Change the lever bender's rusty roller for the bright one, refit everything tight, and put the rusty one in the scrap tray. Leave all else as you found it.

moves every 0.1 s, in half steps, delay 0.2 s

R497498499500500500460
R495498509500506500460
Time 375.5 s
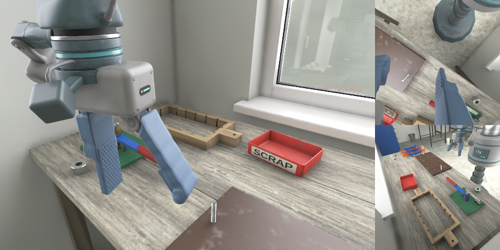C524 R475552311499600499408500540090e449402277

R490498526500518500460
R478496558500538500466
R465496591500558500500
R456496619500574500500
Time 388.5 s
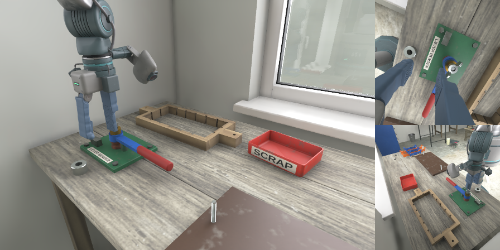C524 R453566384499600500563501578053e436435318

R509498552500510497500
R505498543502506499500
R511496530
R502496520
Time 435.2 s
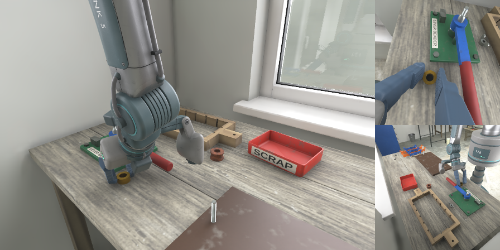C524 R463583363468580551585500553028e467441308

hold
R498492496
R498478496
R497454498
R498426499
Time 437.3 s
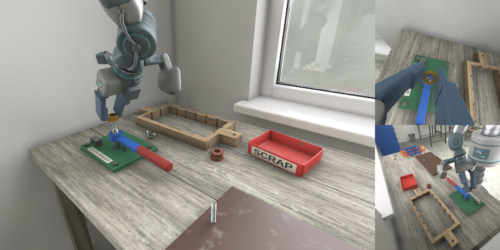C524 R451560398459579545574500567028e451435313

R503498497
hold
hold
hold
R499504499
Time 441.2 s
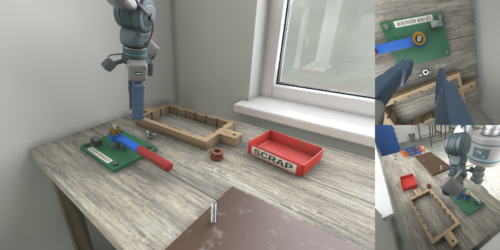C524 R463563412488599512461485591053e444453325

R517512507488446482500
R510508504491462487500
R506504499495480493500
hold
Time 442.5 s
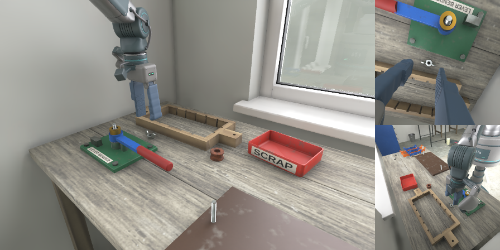C524 R466572414500600500426500567053e441469331

R502544493502498499500
R503530495
R502518493
R503508495
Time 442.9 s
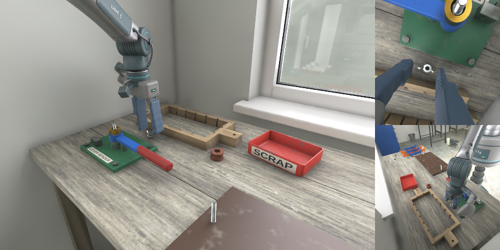C524 R466582414500600500424500565053e442476331

R502502496
R500500497
hold
hold
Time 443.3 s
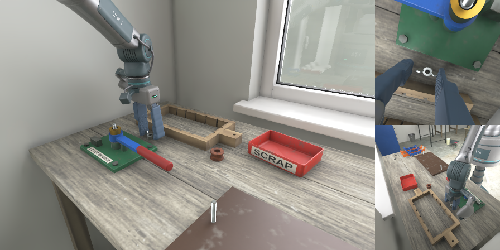C524 R467585413500600500424500565053e442477331

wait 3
R500496494
hold
hold
R500496497
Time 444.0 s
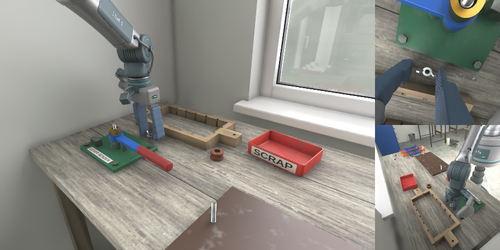C524 R467585413500600500424500565053e442476331

hold
hold
R500496497500500500460
R500496497500500500460
R500496497500500500460
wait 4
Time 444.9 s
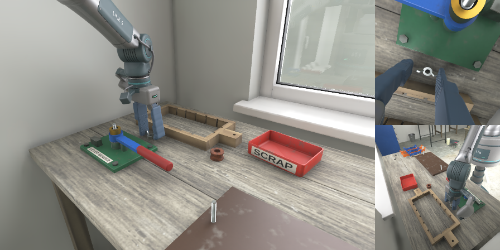C524 R467584413500600500424500565053e442476331

R499498496501500502460
R499498496501500502490
R499498496500500500490
R500490497500500500490
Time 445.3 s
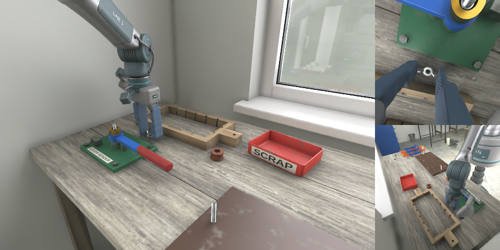C524 R467584413500600500424500565044e442476331

R500478497
R500452497
R500424497
R493408492
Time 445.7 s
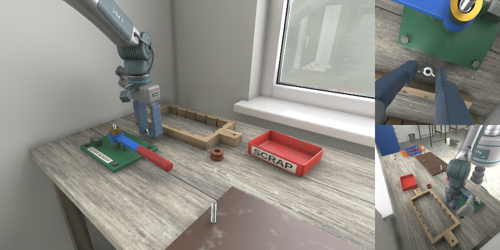C524 R467579413500600500424500565044e442473331

R486410483
R465430469500496500500
R442452452
R425472438497494500500
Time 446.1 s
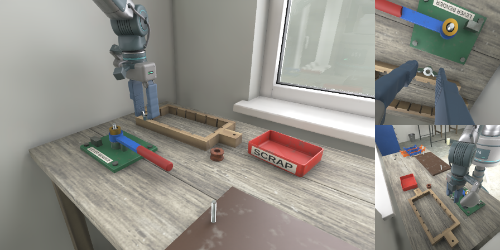C524 R464564411500600501424499565044e440457328

R421484434497494500500
R433496444498494501500
R452502459
R474504477498498501500
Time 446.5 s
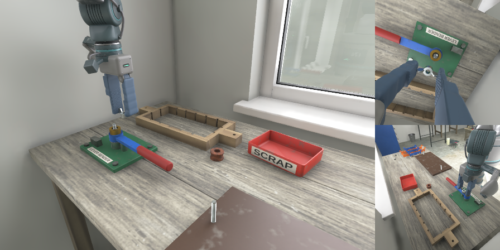C524 R449561399500600500421500562044e433441323

hold
R499498496
hold
hold
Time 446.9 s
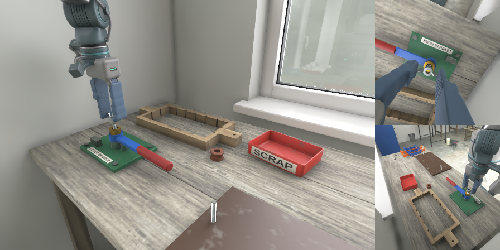C524 R446562397500600500421500561044e431439322

hold
R502502499
R502506499
R502508499
R502508499
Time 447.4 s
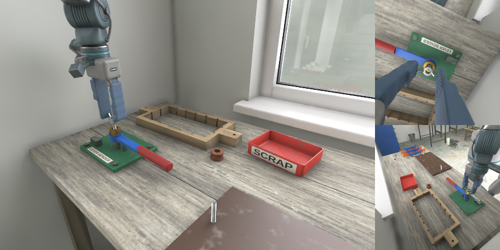C524 R446563396500600499421500561044e431440322

R502508499
R500508497
R500506497
R500508497
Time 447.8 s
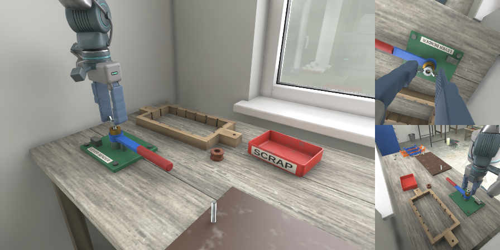C524 R446565397500600499421500561044e431441323

hold
hold
R503502500501516502500
R505502504501534502500
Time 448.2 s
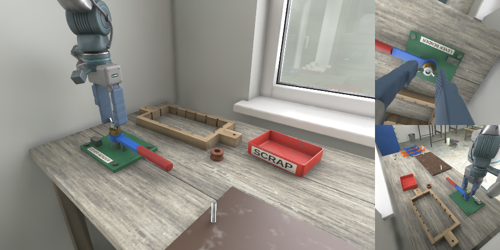C524 R446566397500600499421500561044e431442323

R511502507500564500500
R515502508501590501500
R520502507502610501500
R522502501501616498500
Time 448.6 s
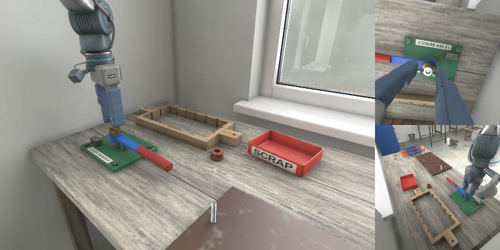C524 R448566398499600499459500591044e432443324

R524502498503618499500
R523502493502620500500
R523500488500620500500
R520500484500620500500
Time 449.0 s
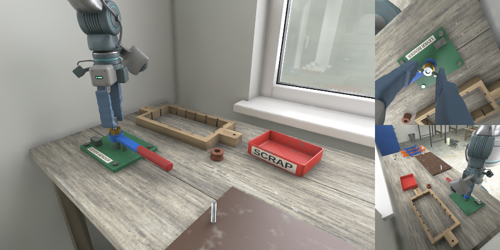C524 R453566398499600500539501592044e435444324

R516500480499618498500
R513500478499614498500
R509500479498594499500
R504500482498570499500
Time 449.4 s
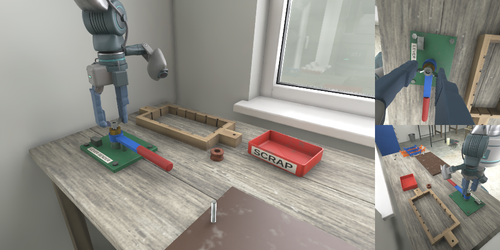C524 R455566396499600500590500545044e436442322

R504500489498538499500
R502500492
R501500494500502500500
hold
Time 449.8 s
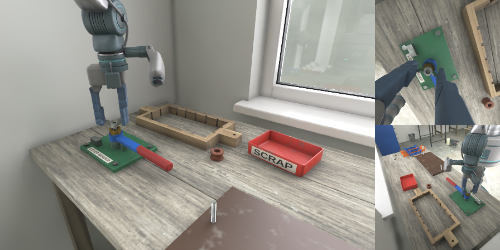C524 R456566394500600500599500513044e437441322

hold
hold
R500496498500500500500
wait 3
R500496498500500500510
hold
hold
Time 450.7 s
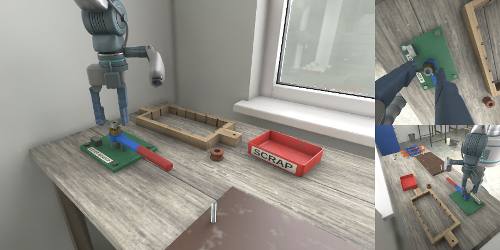C524 R456566394500600500599500513044e437441322

hold
R501498496
R505500495
R510500487500496500500
R511498475500488500500
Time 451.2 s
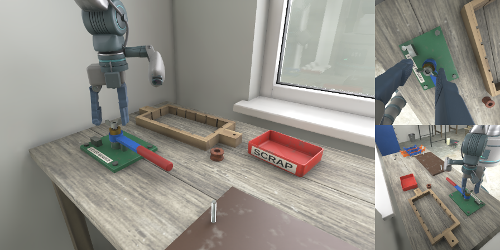C524 R456566394500600500599500513054e437441322

R499496464500482500500
R469496456500480500500
R443498458500478500500
R435498472500478500500
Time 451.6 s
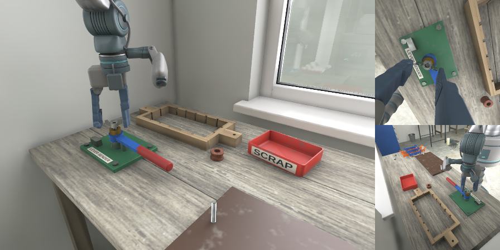C524 R457566389500600500598500521054e437437319

R447498496500478500500
R463498524500480500500
R474498542498480499500
R476498549500480500500
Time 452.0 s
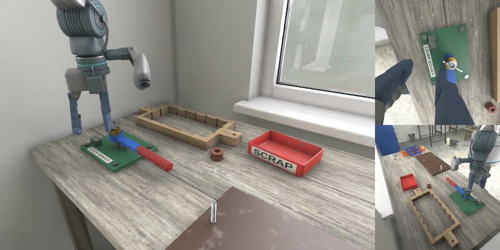C524 R445566385500600500593500536054e431434319

R484498546500480500500
R506498543502478501500
R530498536500478500500
R548498525500480500500
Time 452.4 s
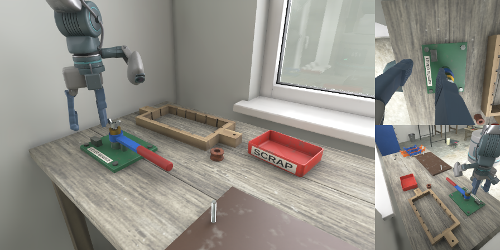C524 R441566395500600499587500549054e429441323

R552496507502480501500
R549496483502480501500
R543496462503480500500
R541496453501478498500
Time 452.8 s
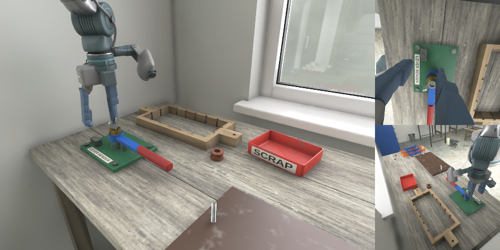C524 R450566399499600499579501561054e434444324

R533498449501478498500
R511498450500480500500
R484498450500480500500
R466496455499480499500
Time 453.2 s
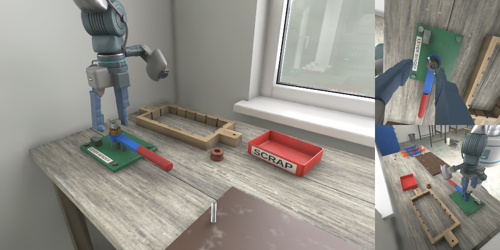C524 R457566391500600501569500572054e437438320

R457498469499478498500
R453498497500478500500
R453498521498478501500
R452498529498480501500
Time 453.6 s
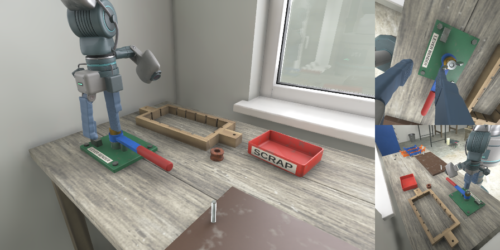C524 R450566384500600500558500581054e433434318

R458498531500480500500
R478498538500480500500
R504496546500480500500
R525498546501478502500
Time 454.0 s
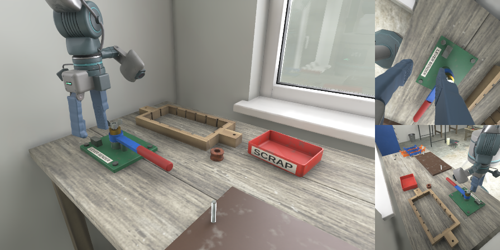C524 R442567390500600500546500589054e429438321

R539498533503478501500
R549498511503480501500
R554496492502480499500
R560496483502480499500
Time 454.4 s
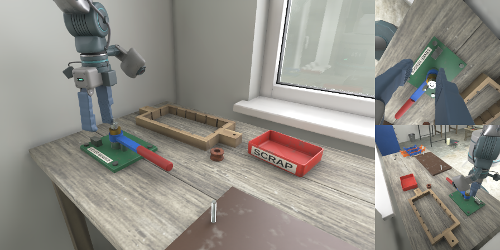C524 R446567398500600499532501595054e432443324

R554498477500478500500
R536498462500480500500
R513498451500480500500
R495496444500480498500
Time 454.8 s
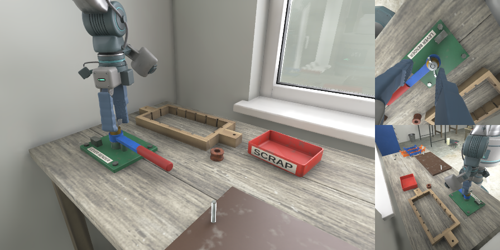C524 R457567395499600500517500598054e438442322

R481498450500478498500
R463498471500478500500
R449498489500478500500
R442498497500480500500
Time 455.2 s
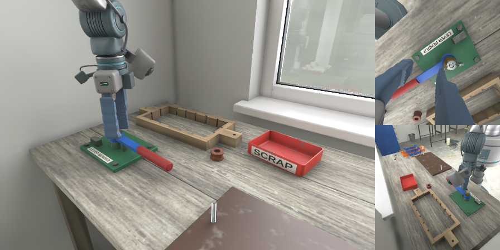C524 R456567385500600500503500600054e436435318

R446498503500480500500
R459498520500480500500
R476498538500478500500
R492498549500478502500
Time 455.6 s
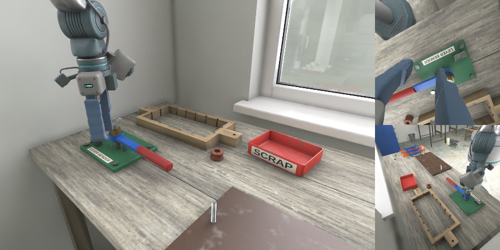C524 R445567385500600500489500599054e431435319

R510498550500480502500
R533496538500480500500
R550496523502480500500
R559496518502480501500
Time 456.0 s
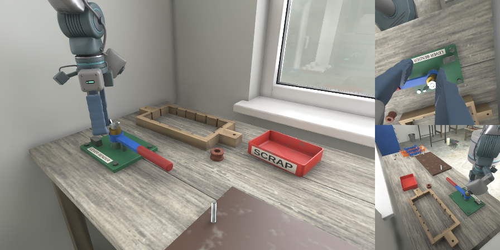C524 R444567395500600499474501597054e431442323

R558496509502478501500
R549498488501478498500
R536498465503480499500
R527496451501480498500
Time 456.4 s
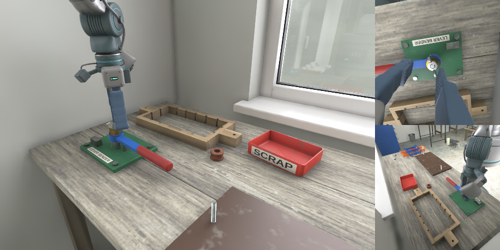C524 R455567398499600499460500592054e437445323

R511498447500480500500
R485498453500478500500
R462498461500480500500
R453496465498480499500
